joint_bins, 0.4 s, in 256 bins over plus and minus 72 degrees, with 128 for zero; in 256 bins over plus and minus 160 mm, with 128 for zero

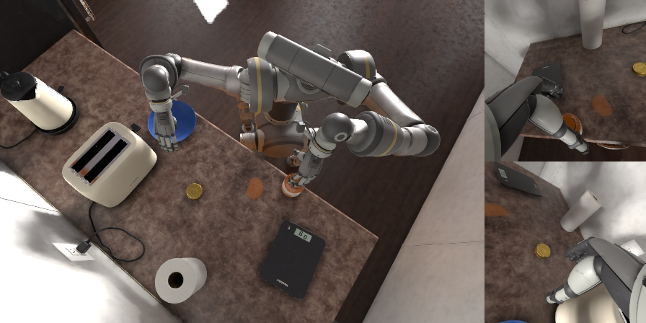R joints -39 61 119 122 105 -94 6, 399 -480 187, 3 1 -100, 100 1 3, 69, tips 13 2 106, 18 82 106, 3 84 105, -10 86 102, -23 83 88. L joints 141 17 -69 107 -87 89 -92, 548 -105 220, -29 -28 -92, -95 23 23, 81, tips 13 10 103, 18 -89 104, 3 -90 105, -11 -90 102, -24 -88 86. Torso joints 121. Camera 796 -287 1011, -33 3 -94, 8 100 0

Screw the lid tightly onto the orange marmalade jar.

121 134 101 133 110 157 135 248 128 128 128 128 128 128 128 128 128 128 128 128 128 128 128 87 150 140 130 133 91 96 255 128 128 128 128 128 128 128 128 128 128 128 128 128 128 128 129
